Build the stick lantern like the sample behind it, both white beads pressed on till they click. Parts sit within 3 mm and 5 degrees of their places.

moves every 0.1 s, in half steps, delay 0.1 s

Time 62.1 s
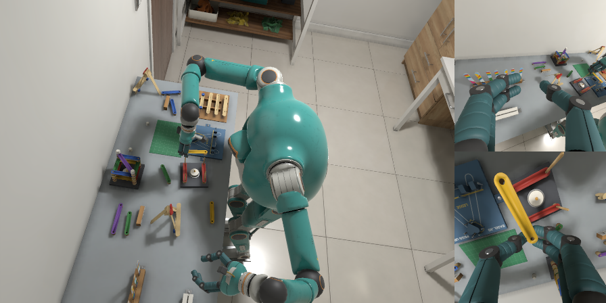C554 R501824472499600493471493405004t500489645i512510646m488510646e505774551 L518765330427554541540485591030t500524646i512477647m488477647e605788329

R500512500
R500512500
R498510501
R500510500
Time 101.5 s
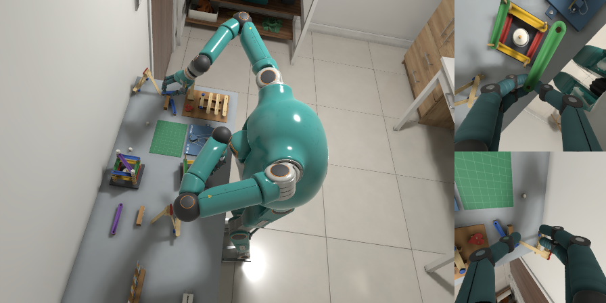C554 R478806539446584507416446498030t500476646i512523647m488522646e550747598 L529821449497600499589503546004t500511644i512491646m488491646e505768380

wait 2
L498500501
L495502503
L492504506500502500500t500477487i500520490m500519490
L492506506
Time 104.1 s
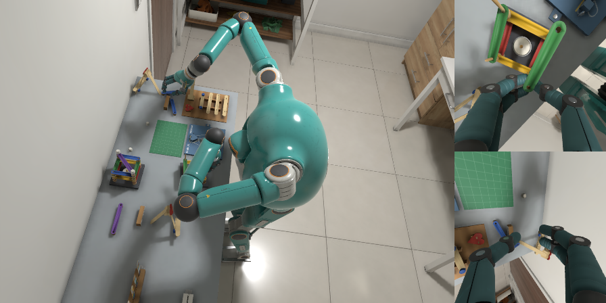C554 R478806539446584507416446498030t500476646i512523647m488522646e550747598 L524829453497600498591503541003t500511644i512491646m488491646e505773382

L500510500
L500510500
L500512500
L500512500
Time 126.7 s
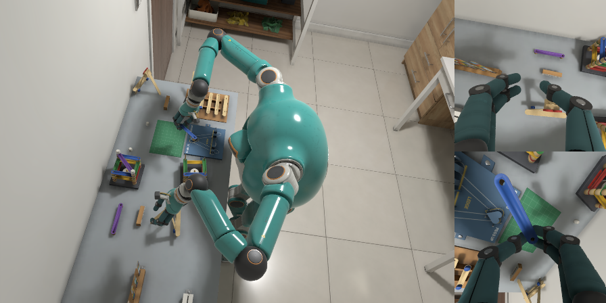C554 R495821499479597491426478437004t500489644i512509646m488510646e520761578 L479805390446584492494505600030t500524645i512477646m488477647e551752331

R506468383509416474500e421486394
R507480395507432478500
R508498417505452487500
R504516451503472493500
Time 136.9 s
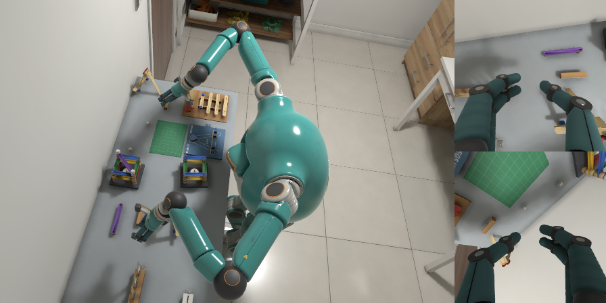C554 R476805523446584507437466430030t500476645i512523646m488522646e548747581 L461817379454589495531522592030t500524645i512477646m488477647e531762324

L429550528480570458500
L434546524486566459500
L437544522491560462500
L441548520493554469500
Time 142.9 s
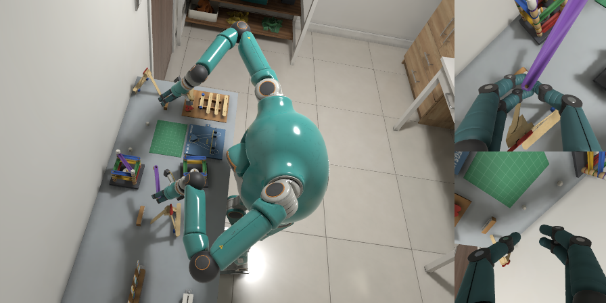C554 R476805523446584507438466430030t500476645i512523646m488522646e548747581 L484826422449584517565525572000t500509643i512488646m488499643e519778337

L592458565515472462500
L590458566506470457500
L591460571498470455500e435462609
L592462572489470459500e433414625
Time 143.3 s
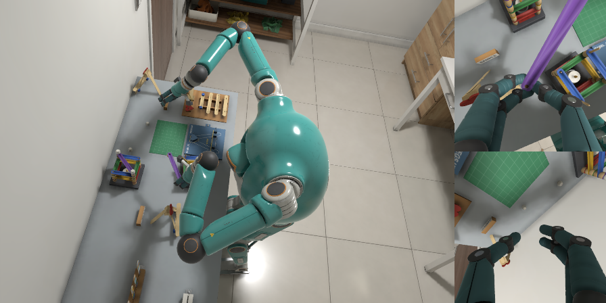C554 R476805523446584507437466430030t500476645i512523646m488522646e548747581 L504817437472595514552503585000t500509643i512488646m488499643e507776356

L593468569480470465500i500527485m500502500e446394633
L593484567478472476500e465408639
L584502561482478485500e483440629
L563528544487484492500e495488594
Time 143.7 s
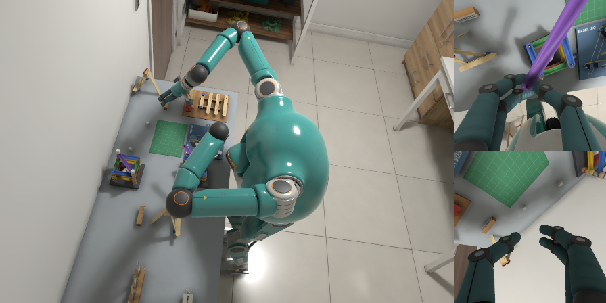C554 R476805523446584507437466430030t500476645i512523646m488522646e548747581 L524813450488599496535508593000t500509643i512488646m488499644e498757385

L538544527492488496500e500520559
L516540513
L505532504500496497500
L500516500
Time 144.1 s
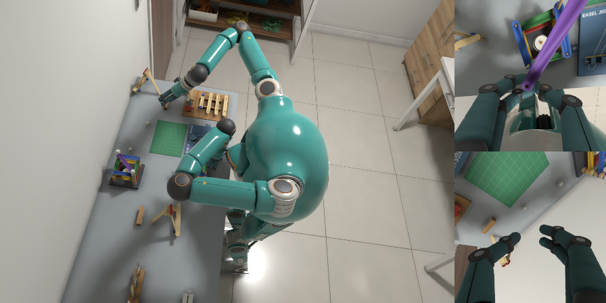C554 R476805523446584507437466430030t500476645i512523646m488522646e548747581 L530821454491599491530511595000t500509643i512488646m488499644e498761393

L500504500i500528484m500501500
hold
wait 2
L498500501
L494502499
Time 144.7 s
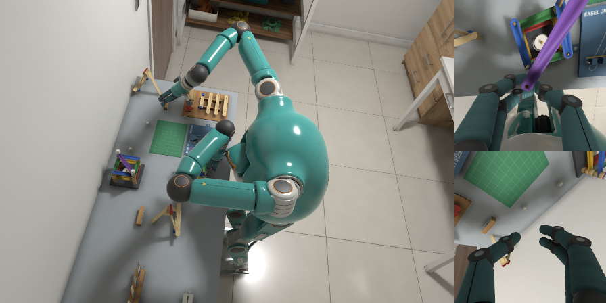C554 R476805523446584507438466430030t500476645i512523646m488522646e548747581 L529822454491599491530511595000t500509643i512488646m488499644e498762393

L490504500
L488504501
L488502501
L488502501502498499500
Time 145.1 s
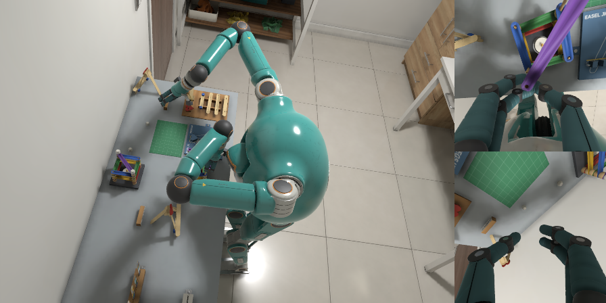C554 R476805523446584507438466430030t500476645i512523646m488522646e548747581 L527822454491599491530511595000t500509643i512488646m488499644e498762392

L487504499500498497500
L487504499i500528483m500500501
L490504500
L493504500i500527484
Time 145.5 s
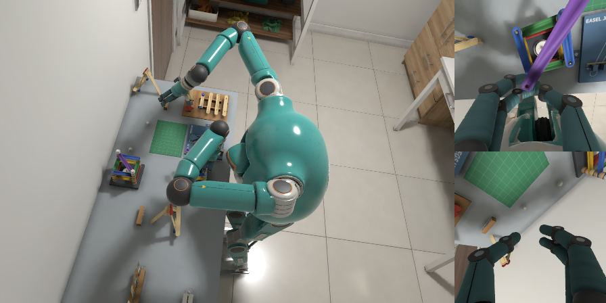C554 R476805523446584507438466430030t500476645i512523646m488522646e548747581 L525823454493599491529510595000t500509643i512488646m488499644e498763390

L496506501
L497508500
L500510500
L502510499
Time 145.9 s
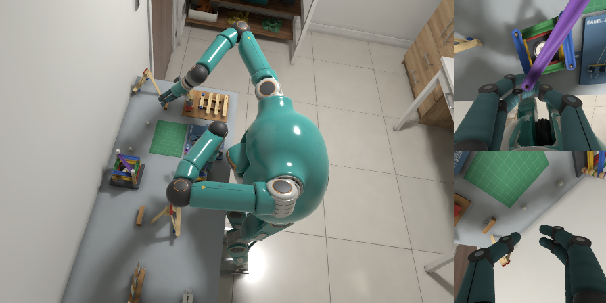C554 R476805523446584507438466430030t500476645i512523646m488522646e548747581 L524825454493599492529510595000t500509643i512488646m488499644e498764390

L502510499
L500510500
L500510500
L498508501499500498500
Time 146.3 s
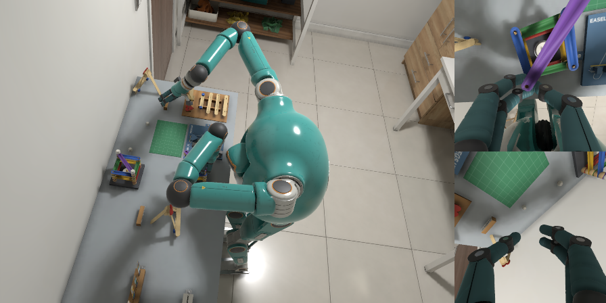C554 R476805523446584507438466430030t500476645i512523646m488522646e548747581 L524827454493599491529510595000t500509643i512488646m488499644e498765390

L498510501497500495500i500528483m500499500
L500510500
L500510500
L500510500
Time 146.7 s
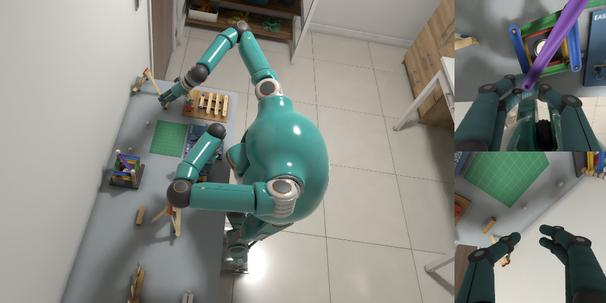C554 R476805523446584507437466430030t500476645i512523646m488522646e548747581 L524829454495599490529511595000t500509643i512488646m488499644e498766390

L500510500
L501510502t500481490i500527483m500499501
L501510502
L500506500
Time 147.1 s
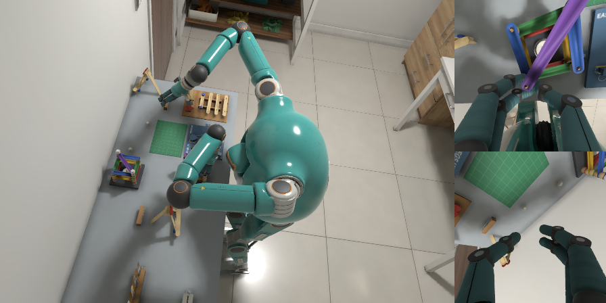C554 R476805523446584507438466430030t500476645i512523646m488522646e548747581 L524831454495599490529511595000t500509643i512487645m488498644e499768390

hold
hold
Lt500482491i500527485
Lt500491496i500514494
L500498500t500500499i500500501m500499500
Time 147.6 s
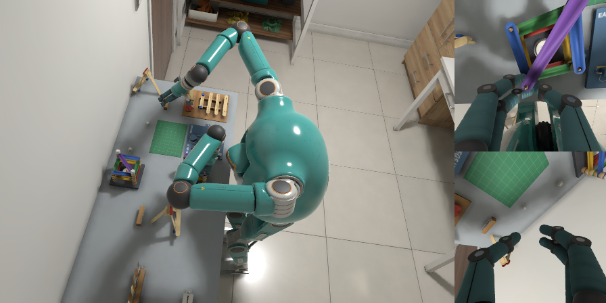C554 R476805523446584507438466430030t500476645i512523646m488522646e548747581 L524831454495599490529511595000t500509643i512487645m488498644e499768390

L500496500t500501500i500499500m500498500
Lt500502499i500498499m500496500
L498496501t500503500i500498499m500495501
R498502501 L498494501t500510501i500493500m500483502
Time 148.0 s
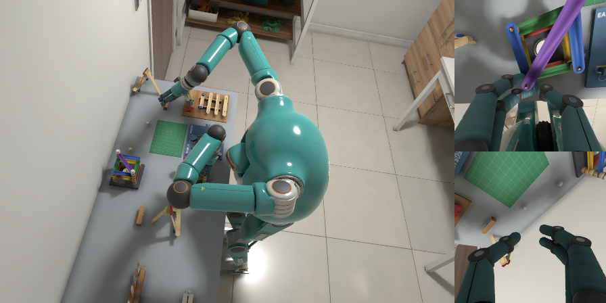C554 R476805523446584507438466430030t500476645i512523646m488522646e548747581 L525831454495599490529511595004t500511643i512483646m488497644e499767390

R490514502499500498500 L498486501t500511502i500490500m500478502
R476530504500500493500 L499474498i500490500m500477502
R454556510497500478500 L494458487500498500500t500505501i500497500m500487501
R435576516494500463500 L485446471501496502500i500503500m500498500
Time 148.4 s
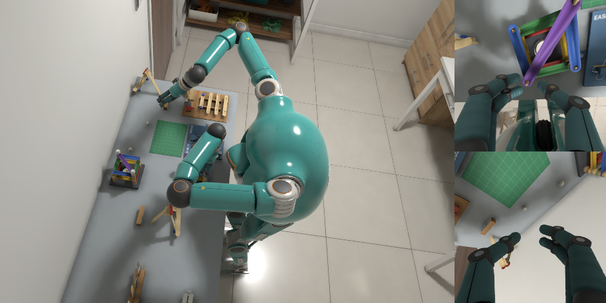C554 R472810524450586507436469430030t500476645i512523646m488522646e543751580 L524827454495599490529511595031t500522645i512473646m488475646e498764389

R431580517492500454500 L471454452505492504500m500504500
R436574513492500450500 L462470436510488503500
R442574511493500451500 L457478421513482505500
R449578511495500462500 L449480406517474510500
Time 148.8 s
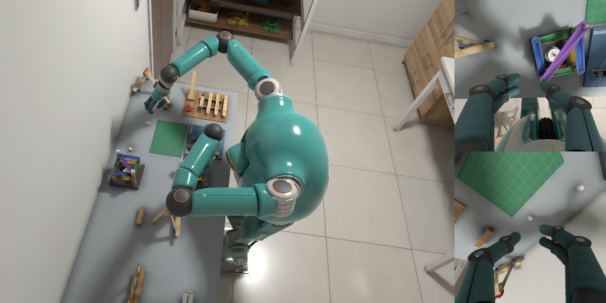C554 R459827526483599502428489431030t500476645i512523646m488522646e526761569 L517818442493600495522507597030t500524645i512477646m488476646e501759370

R461574510496500473500 L443480398520468515500
R479556508 L441482395520466518500
R493534505500502497500 L441482395517462520500
L442480396510460522500
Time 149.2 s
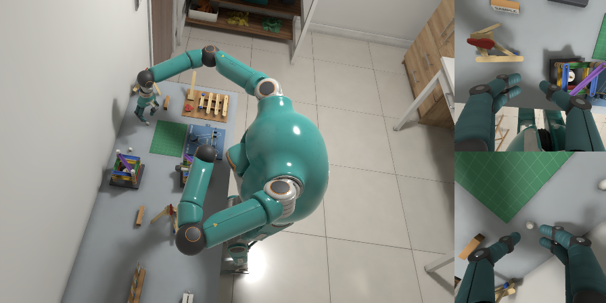C554 R452841528500600500428500431030t500476645i512523646m488522646e518769561 L505814421481598506498493600029t500524645i512477646m488477646e516757339

L442480396506460525500
R498500501 L442482396501460533500e578476433
R498500501 L443484398498460536500e573476444
L442482399499464533500
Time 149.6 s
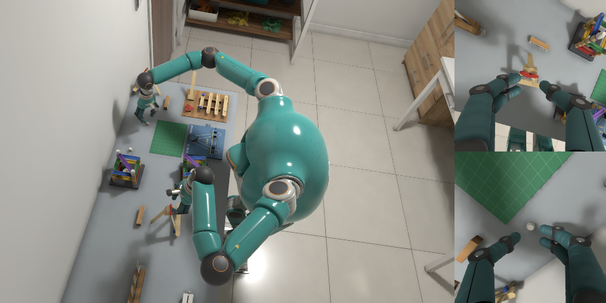C554 R453842528500600500427500431030t500476645i512523646m488522646e518769561 L492810398460591501470486594029t500524645i512477646m488477646e533753323

L444482403501470526500
L449486413504478517500
L458486429506486508500
L471490452504492502500
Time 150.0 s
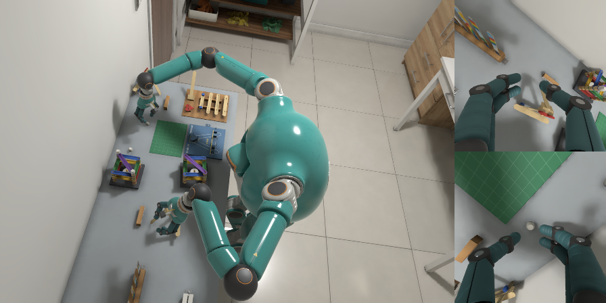C554 R452842528500600500427500431030t500476645i512523646m488522646e518769561 L480806378446584493455478586029t500524645i512477646m488477646e548749316

L483494473
L492498489500498500500
hold
hold
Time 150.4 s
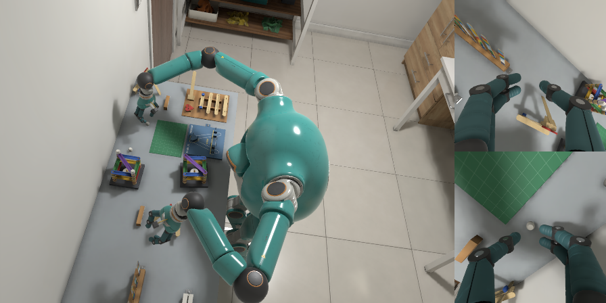C554 R452842528500600500427500431030t500476645i512523646m488522646e518769561 L477805373446584492452477585029t500524645i512477646m488477646e550748315

hold
hold
R500506500
R501512502t500506498i500495499m500496499
R501520502t500502501i500498501m500498501
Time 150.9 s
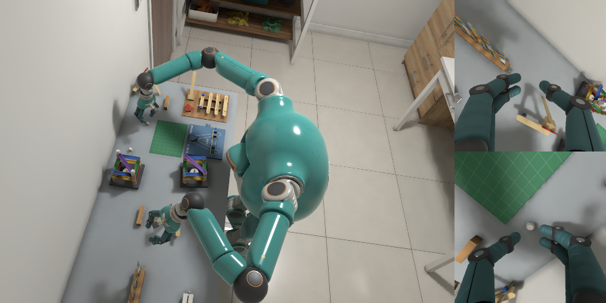C554 R453843528500600500427500431028t500477645i512522646m488522646e518770561 L477805373446584492452477585029t500524645i512477646m488477646e550748315

R502526503t500506499i500495499m500495499
R504530502t500516494i500488496m500488496e499506498
R501530502t500503499i500497499m500497499
R500526500t500494503i500504502m500504502
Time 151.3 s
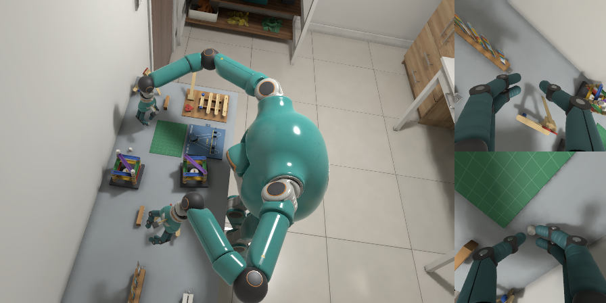C554 R453849528500600500427500431008t500488642i512513644m488513644e518772561 L477805373446584492452477585029t500524645i512477646m488477646e550748315

R500524500t500491504
R500516500t500495502
R500510500
hold
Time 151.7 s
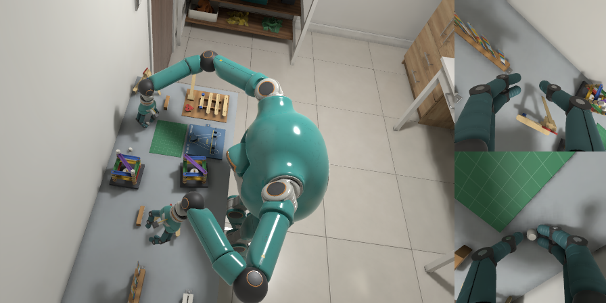C554 R453853528500600500427500431023t500479645i512520647m488520647e518774560 L477805373446584492452477585029t500524645i512477646m488477646e550748315

hold
hold
Rt500505500i500495500m500495500
hold
R502498499t500505500i500494500m500495500
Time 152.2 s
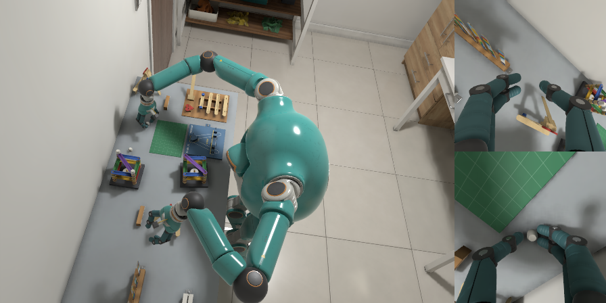C554 R453853528500600500427500431017t500483646i512517647m488517647e518774560 L477805373446584492452477585029t500524645i512477646m488477646e550748315

Rt500505500i500494500m500495500
R500500500t500505500i500494500m500495500
Rt500501500i500494500m500495500
Rt500503499i500498499m500498499
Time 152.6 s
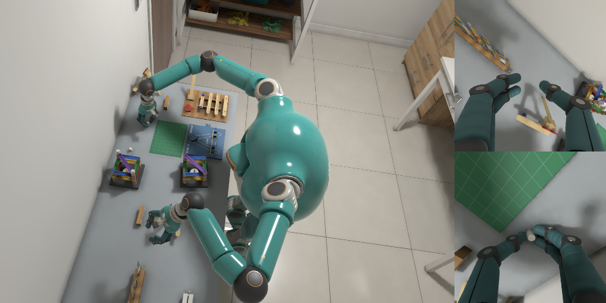C554 R453853528500600500427500431010t500486646i512512648m488513647e518774560 L477805373446584492452477585029t500524645i512477646m488477646e550748315

Rt500506497i500496498m500496498
Rt500507497i500497498m500497498
Rt500508497i500495498m500495498
Rt500507498
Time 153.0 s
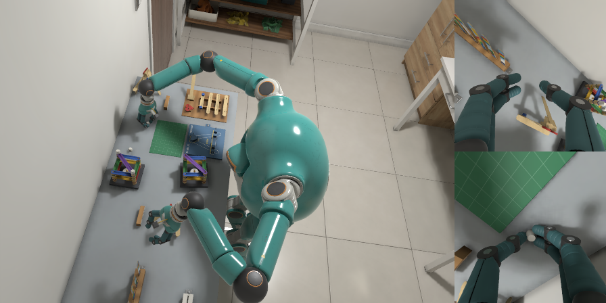C554 R453853528500600500427500431009t500487645i512512647m488513647e518774560 L477805373446584492452477585029t500524645i512477646m488477646e550748315

hold
R500498500
R499484498
R503466493501498502500
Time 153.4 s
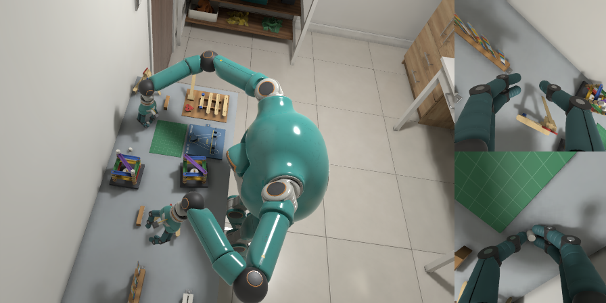C554 R453852528500600500427500431008t500487646i512512647m488513647e518773560 L477805373446584492452477585029t500524645i512477646m488477646e550748315

R518446473502498506500
R532436448500500514500
R543442433501500529500
R550454426501500540500
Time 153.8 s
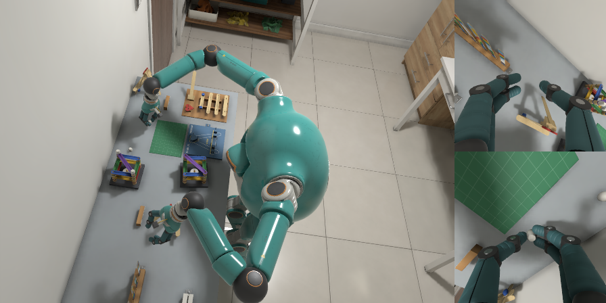C554 R459839519488599501428492431008t500487646i512512647m488513647e523767566 L477805373446584492452477585029t500524645i512477646m488477646e550748315

R560460419500500549500
R569462410496498554500
R577462407489498547500
R581462409485496530500
